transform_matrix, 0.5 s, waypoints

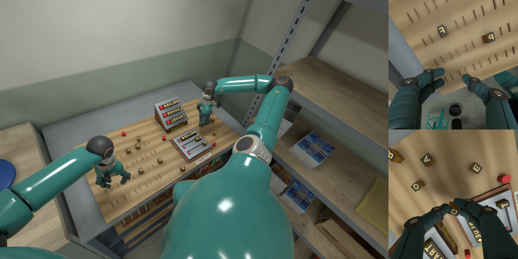R 347 -458 929, -1 0 -100, -78 63 1, 11, tips 0 -15 145, 12 8 145, -12 17 147. L 408 69 952, 0 0 -100, -71 -71 0, 32, tips 0 25 146, 12 -24 146, -12 -24 147. Base. Camera 53 199 1657, 30 -59 -75, -81 -58 14
right matrix: -0.629 -0.777 -0.011 0.347 -0.777 0.629 -0.004 -0.458 0.010 0.006 -1.000 0.929; gripper: 0.011; thumb: 0.000 -0.015 0.145; index: 0.012 0.008 0.145; middle: -0.012 0.017 0.147
left matrix: 0.705 -0.709 0.003 0.408 -0.709 -0.705 -0.003 0.069 0.004 0.000 -1.000 0.952; gripper: 0.032; thumb: 0.000 0.025 0.146; index: 0.012 -0.024 0.146; middle: -0.012 -0.024 0.147
base: 0.000 0.000 0.000

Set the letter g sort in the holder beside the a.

right matrix: 0.276 -0.960 -0.043 0.341 -0.961 -0.276 0.012 -0.431 -0.024 0.037 -0.999 0.940; gripper: 0.000; thumb: 0.000 -0.010 0.143; middle: -0.012 0.009 0.144
left thumb: 0.000 0.026 0.146; middle: -0.012 -0.023 0.146
